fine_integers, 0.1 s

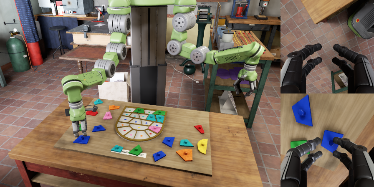R 580 -413 57, -2 0 -100, 100 9 -1, 26, tips 18 -21 147, 18 21 147, -18 21 146, -18 -20 147. L 394 491 107, 0 -1 -100, -77 -64 0, 26, tips 18 21 147, 18 -21 147, -18 -21 147, -18 21 147. Base. Camera 1410 -205 716, -87 8 -49, 10 99 -1
58009,-41314,5713,-21051,-23130,110,2605,1843,-2124,14676,1842,2081,14651,-1842,2095,14635,-1842,-2036,14661,39362,49112,10666,28421,-13262,21,2560,1842,2097,14664,1842,-2064,14665,-1842,-2064,14665,-1842,2065,14662,0,0,0

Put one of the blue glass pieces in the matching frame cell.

59347,-43110,4999,-21147,-23238,70,2600,1843,-2111,14673,1842,2126,14700,-1842,2059,14579,-1842,-2061,14600,39376,49076,10681,28419,-13260,12,2591,1842,2081,14715,1842,-2099,14675,-1842,-2099,14675,-1842,2134,14672,18,-7,-1
